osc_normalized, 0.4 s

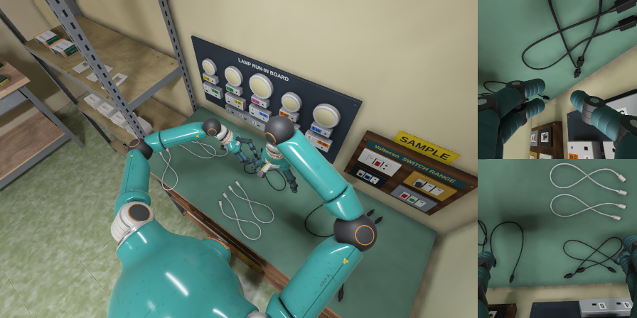R 438 -23 335, 0 0 -100, 0 100 0, 126, tips 0 -75 146, 12 74 147, -12 74 147. L 570 159 149, 32 -59 -74, 91 42 6, 25, tips 0 22 145, 12 -20 147, -12 -20 147. Base. Camera 96 -203 1024, 40 38 -83, 61 -79 -7

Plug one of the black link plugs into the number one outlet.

[0.000, 0.000, 0.000, 0.000, 0.000, 0.000, -1.00, 0.000, 0.000, 0.000, 0.000, 0.000, 0.000, 0.000, 0.000, 0.000, 0.264, -0.225, -0.192, -0.220, 0.181, 0.358, 0.59, 0.000, 0.000, 0.000, 0.000, 0.000, 0.000, 0.000, 0.000, 0.000, 0.000, 0.000, 0.000]
